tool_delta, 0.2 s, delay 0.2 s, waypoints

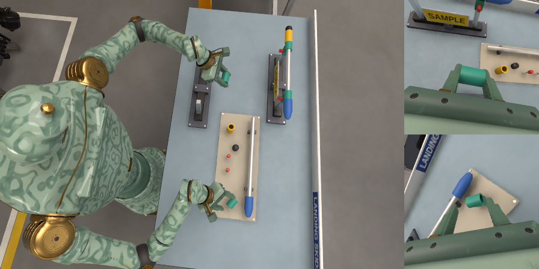R 95 962 0, 64 75 -17, -64 39 -67, 57. L 98 859 478, 61 78 -13, -22 1 -97, 40. Base. Camera 1933, 0 96 28, 100 0 0

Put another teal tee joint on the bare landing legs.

R489489509464510473500 L500500499500500501490 B500500500
